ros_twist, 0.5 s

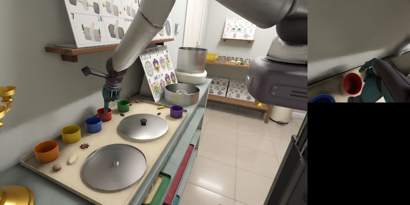R 679 72 67, 13 11 -99, 64 -77 0, 49, tips 15 3 124, 15 90 125, 6 44 74, -10 40 66, -21 39 60. Base. Camera 199 620 400, 38 -84 -40, -90 -43 4

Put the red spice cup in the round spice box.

twist: {linear: {x: 0.001, y: 0.000, z: -0.031}, angular: {x: 0.00, y: 0.00, z: 0.00}}
gripper: {position: 0.049}
thumb: {thumb_x: 0.000, thumb_y: 0.000, thumb_z: 0.000}
index: {index_x: 0.000, index_y: 0.000, index_z: 0.000}
middle: {middle_x: 0.000, middle_y: 0.000, middle_z: 0.000}
ring: {ring_x: 0.000, ring_y: 0.000, ring_z: 0.000}
little: {little_x: 0.000, little_y: 0.000, little_z: 0.000}
cmd_vel: {linear: {x: 0.000, y: 0.000}, angular: {z: 0.000}}
